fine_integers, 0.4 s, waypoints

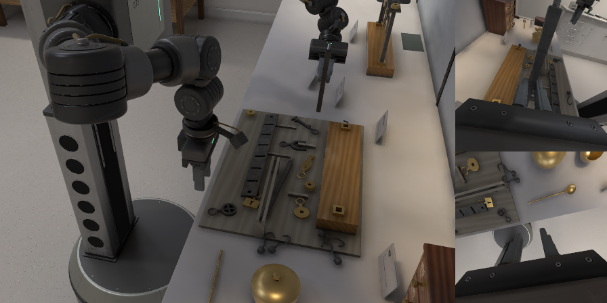R 367 -349 981, 0 0 -100, -1 -100 0, 36. L 592 179 957, -1 -89 -45, -100 1 1, 14. Base. Camera 578 -1038 1647, -17 75 -64, 97 23 1
36743,-34927,98145,31412,-158,-10,3550,59211,17938,95747,15340,-15467,9411,1365,0,0,0

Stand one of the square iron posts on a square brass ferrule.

36702,-35041,98115,31404,-63,-38,3550,62177,21089,95547,13793,-13914,10735,0,8,0,-1
